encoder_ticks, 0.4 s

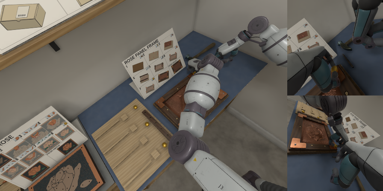R joints 33 32 -6 88 63 -86 -51, 681 -345 905, 0 0 -100, 53 85 1, 11, tips 24 36 133, 26 81 135, 8 54 93. L joints 57 4 -65 75 11 -71 57, 751 -184 847, 5 0 -100, -99 12 -5, 9, tips 25 -38 132, 27 -79 134, 9 -56 78. Torso joints 557. Base. Camera 341 328 1607, 52 -16 -84, -52 -84 -16
2426,2415,1985,3048,2769,1075,1473,11,24,36,133,26,81,135,8,54,93,2697,2097,1305,2897,2172,1245,2691,9,25,-38,132,27,-79,134,9,-56,78,557,0,0,2048

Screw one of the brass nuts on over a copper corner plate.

2425,2415,1985,3046,2769,1075,1472,11,24,35,133,26,81,135,8,54,93,2757,2162,1252,2868,2495,1471,2268,0,26,-45,130,27,-73,133,9,-56,78,557,0,0,2048
